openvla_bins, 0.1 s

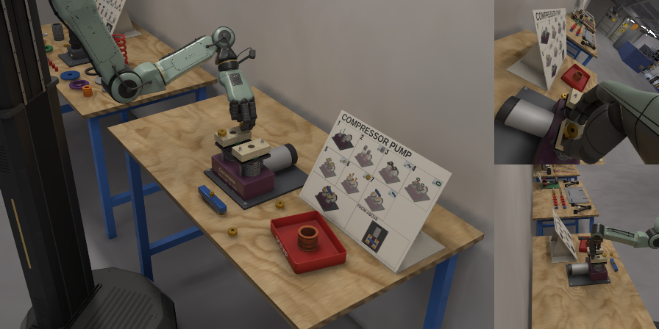R -12 -136 1905, 1 84 54, 37 50 -79, 39, tips 19 27 148, 31 84 150, 8 85 150, -13 49 77. Base. Camera 1103, -1 -84 -54

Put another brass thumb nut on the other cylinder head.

128 121 119 128 121 124 85 128 128 128 128 128 128 128 128 128 128 128 128 128 128 128
